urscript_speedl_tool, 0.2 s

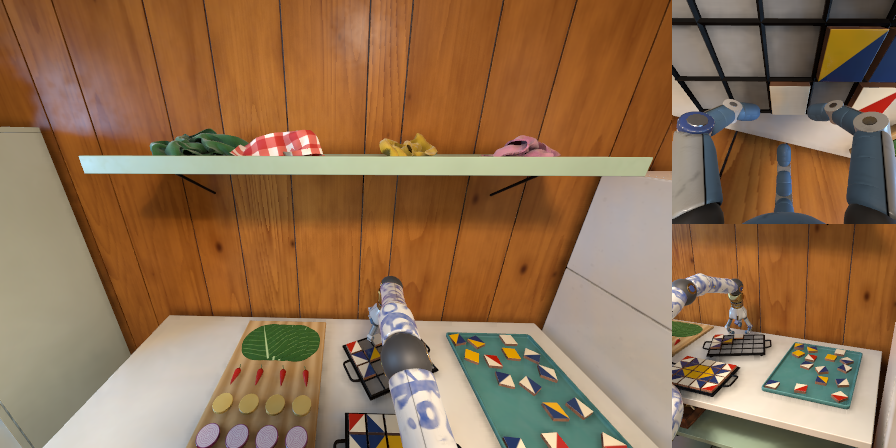R 159 715 727, -9 97 25, -99 -12 12, 58, tips 0 -38 140, 32 19 141, -31 18 139. Base. Camera 767, 0 35 94, 100 0 0

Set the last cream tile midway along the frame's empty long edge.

speedl(in_tool([-0.046, -0.113, -0.049, 0.02, -0.17, 0.33]), a=5)
rq_move(146)
set_thumb([0.000, 0.000, 0.000])
set_index([0.000, 0.000, 0.000])
set_middle([-0.005, 0.006, 0.000])
set_base([0.000, 0.000, 0.00])
